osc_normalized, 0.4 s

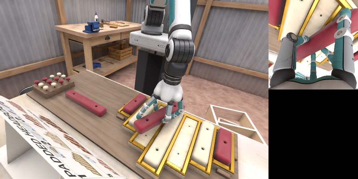R 536 324 107, 0 -1 -100, 36 93 -1, 52, tips 0 -34 146, 99 -33 141, 20 28 147, -20 28 146, -96 -32 141. Base. Camera 961 424 474, -73 -41 -54, -54 84 9

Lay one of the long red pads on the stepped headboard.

[-0.010, 0.510, -0.023, 0.006, 0.004, 0.426, 0.53, 0.000, 0.000, 0.000, 0.000, 0.000, 0.000, 0.000, 0.000, 0.000, 0.000, 0.000, 0.000, 0.000, 0.000, 0.000, 0.000, 0.000, 0.000]
